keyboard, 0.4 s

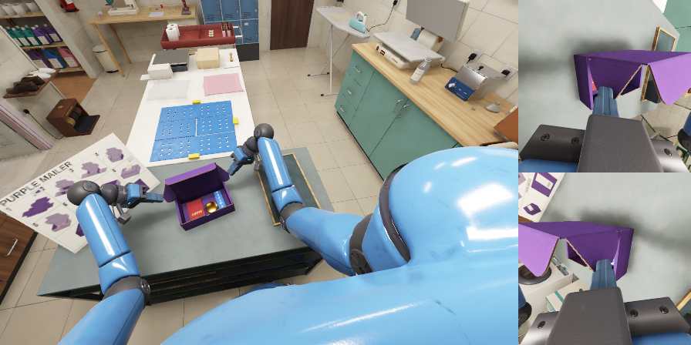R -126 650 493, -61 77 -19, 59 60 54, 0. L -392 649 366, 53 77 35, 79 -60 13, 0. Base. Camera 819, -1 80 60, 100 1 0

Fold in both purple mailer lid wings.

R> a28 s17 L> d31 w11
